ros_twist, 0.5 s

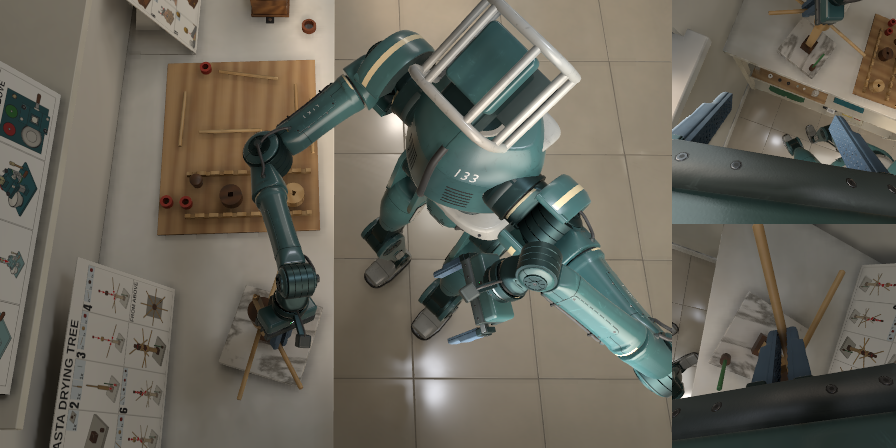R 566 29 248, 39 14 -91, 91 -19 37, 9. L 313 218 475, 46 -27 -85, -52 -85 -1, 110. Base. Camera 652 295 1614, -24 -26 -94, -76 65 1

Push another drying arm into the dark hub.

right_twist: {linear: {x: 0.000, y: -0.001, z: -0.001}, angular: {x: 0.00, y: 0.00, z: 0.00}}
right_gripper: {position: 0.020}
left_twist: {linear: {x: 0.000, y: 0.000, z: 0.000}, angular: {x: 0.00, y: 0.00, z: 0.00}}
left_gripper: {position: 0.110}
cmd_vel: {linear: {x: 0.000, y: 0.000}, angular: {z: 0.000}}
